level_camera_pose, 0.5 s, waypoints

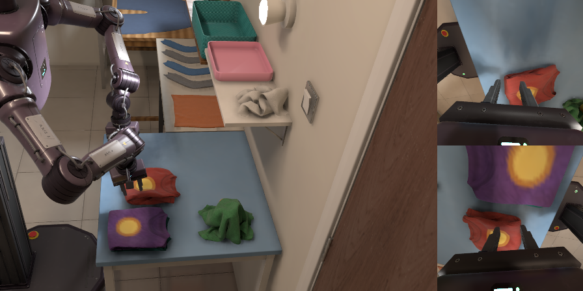R -190 1121 1109, 9 98 19, -93 15 -34, 44. L -237 1111 1281, 12 98 -16, 99 -13 -3, 41. Base. Camera 1203, 6 63 77, 100 -9 0
R453780527509598519407515466044 L441778570512598484599487497041 B500500500

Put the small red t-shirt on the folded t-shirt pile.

R449786531512596524402515489044 L442786561519596480597484516041 B499500500
